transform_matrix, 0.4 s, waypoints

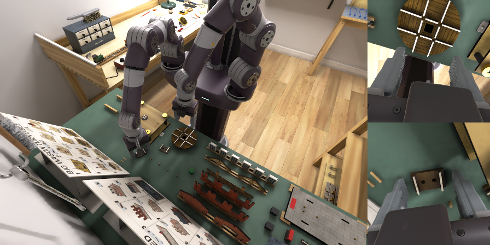R 494 -53 782, 0 0 -100, -93 36 0, 64. L 304 61 892, -1 0 -100, 16 -99 0, 64. Base. Camera 731 349 1508, -52 -36 -77, -58 82 1
right matrix: -0.360 -0.933 0.003 0.494 -0.933 0.360 0.002 -0.053 -0.002 -0.002 -1.000 0.782; gripper: 0.064
left matrix: 0.988 0.155 -0.008 0.304 0.155 -0.988 0.001 0.061 -0.008 -0.003 -1.000 0.892; gripper: 0.064
base: 0.000 0.000 0.000

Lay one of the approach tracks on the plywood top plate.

right matrix: -0.367 -0.930 0.008 0.494 -0.930 0.367 0.002 -0.053 -0.005 -0.007 -1.000 0.774
left matrix: 0.988 0.154 -0.003 0.303 0.154 -0.988 0.005 0.061 -0.002 -0.005 -1.000 0.892
base: 0.000 0.000 -0.001
